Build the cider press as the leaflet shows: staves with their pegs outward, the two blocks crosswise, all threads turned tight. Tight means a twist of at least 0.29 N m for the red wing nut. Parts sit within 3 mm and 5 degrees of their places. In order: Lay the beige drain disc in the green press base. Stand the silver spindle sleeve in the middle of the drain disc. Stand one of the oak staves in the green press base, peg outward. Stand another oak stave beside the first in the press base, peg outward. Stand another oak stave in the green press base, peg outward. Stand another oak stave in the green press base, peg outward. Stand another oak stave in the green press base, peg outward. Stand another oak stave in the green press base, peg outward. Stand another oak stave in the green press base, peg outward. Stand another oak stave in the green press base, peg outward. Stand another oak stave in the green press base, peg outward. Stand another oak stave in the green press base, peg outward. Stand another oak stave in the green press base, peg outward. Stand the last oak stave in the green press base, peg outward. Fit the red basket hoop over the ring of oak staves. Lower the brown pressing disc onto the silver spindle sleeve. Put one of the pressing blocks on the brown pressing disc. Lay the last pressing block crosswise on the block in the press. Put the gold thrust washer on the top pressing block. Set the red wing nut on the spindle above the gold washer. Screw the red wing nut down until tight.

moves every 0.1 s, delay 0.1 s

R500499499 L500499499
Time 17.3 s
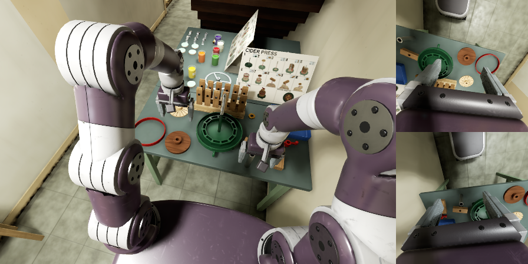C555 R550648321500600500402500518094e553537276 L483637361500600500402500518094e470540306

R500497499 L500497499
R500490499e500491500 L500490499e500491500
R500482499e500482500 L500482498e500482500
R500476499e500478499 L500476498e500478499
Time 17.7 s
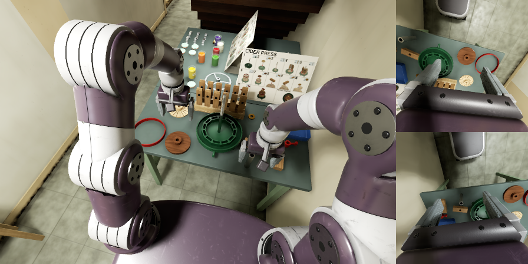C555 R551647321500600500402500518094e553538275 L484636361500600500402500518094e470541305

R500475498e500478497 L500474499e500479498
R500477498e500479499 L500477499e500480499
R500480499e500481501 L500480499e500480501
R500482500e500481503 L500482499e500480502
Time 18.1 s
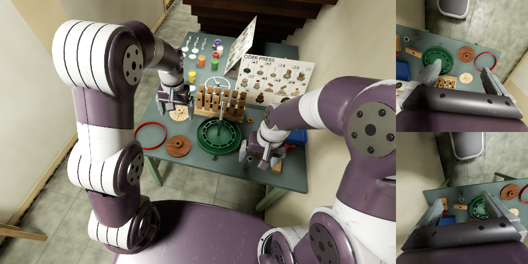C555 R551646321500600500402500518094e554537275 L484635361500600500402500518094e470541305

R500487499e500483505 L500487499e501483503
hold
hold
hold
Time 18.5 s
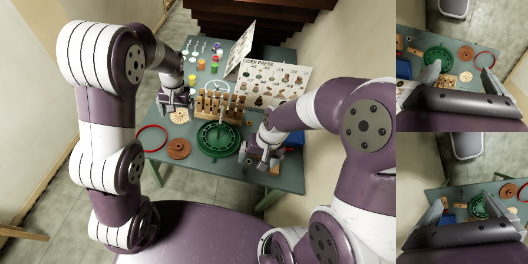C555 R551648321500600500402500518094e553537276 L484638361500600500402500518094e471540306

hold
hold
B501501498
B503504492
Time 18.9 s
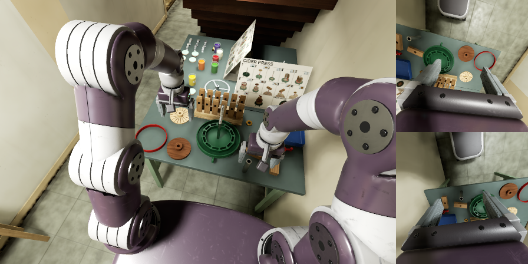C555 R551648321500600500402500518094e553537276 L484637361500600500402500518094e470540306

B506509482
B510515471
B514521460
B518525450
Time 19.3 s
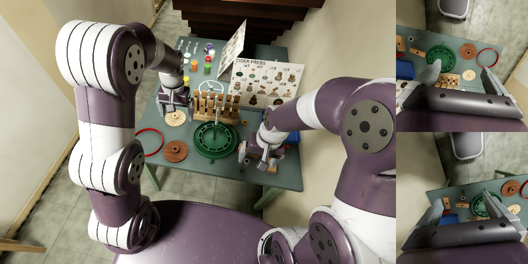C555 R550648321500600501402500518094e553537277 L483637361500600500402500518094e470540305

B521529442
B523532436
B525535430
B527536426
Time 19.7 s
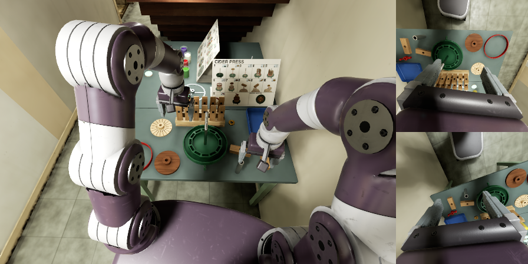C555 R551648321500600500402500518094e554537276 L484637361500600500402500518094e471540304

B529537423
B529538422
B528538423
B527537426
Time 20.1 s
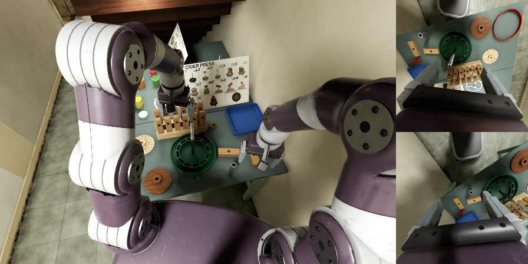C555 R551648321500600500402500518094e555537276 L484637361500600500402500518094e471540303

B526535430
B524532435
B521529441
B518525450
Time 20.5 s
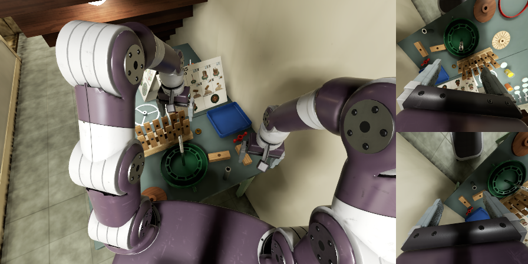C555 R551648321500600500402500518094e555537276 L484637361500600500402500518094e471540304

B514520459
B510515469
B507510480
B503505491
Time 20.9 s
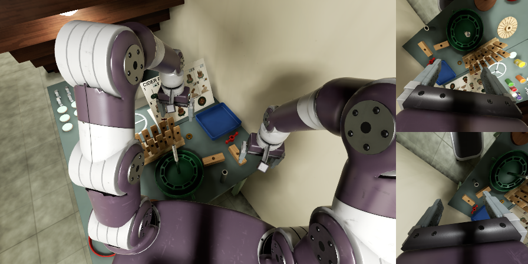C556 R551648320500600500402500518094e554537275 L484637361500600500402500518094e471540304

hold
hold
hold
hold
